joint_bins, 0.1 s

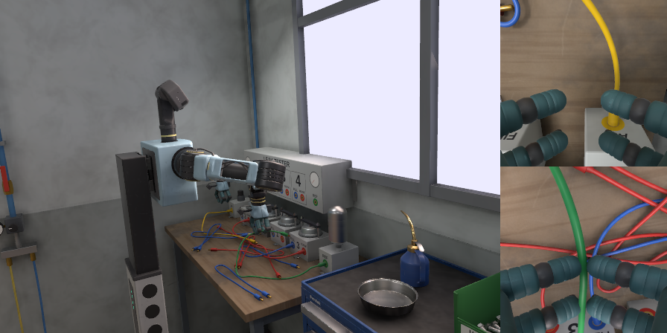R joints 81 50 -105 125 72 -76 -3, 354 -147 119, 0 0 -100, 16 99 0, 3, tips 19 -9 110, 19 10 110, -19 10 111, -19 -10 111. L joints 53 76 -71 85 83 -73 -81, 442 479 102, 0 0 -100, 0 100 0, 23, tips 19 19 109, 19 -20 109, -19 -20 109, -19 20 109. Torso joints 824. Base. Camera -317 -1503 674, 42 89 -17, 89 -44 -7

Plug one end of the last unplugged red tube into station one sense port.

124 136 129 129 125 129 153 0 128 128 128 128 128 128 128 128 128 128 128 128 128 128 128 128 128 128 128 52 128 128 128 128 128 128 128 128 128 128 128 128 128 128 128 128
